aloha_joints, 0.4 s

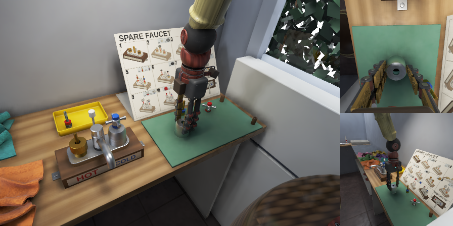R joints -9 23 44 91 0 21 -102, 534 80 919, 1 0 -100, 94 35 1, 47. Torso joints 380. Camera 57 256 1350, 76 -20 -62, -19 -98 9
[-0.157, 0.401, 0.766, 1.592, 0.001, 0.366, -1.777, 0.36, 0.380]

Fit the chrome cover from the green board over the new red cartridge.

[-0.185, 0.280, 0.735, 1.671, 0.000, 0.438, -1.747, 0.31, 0.380]
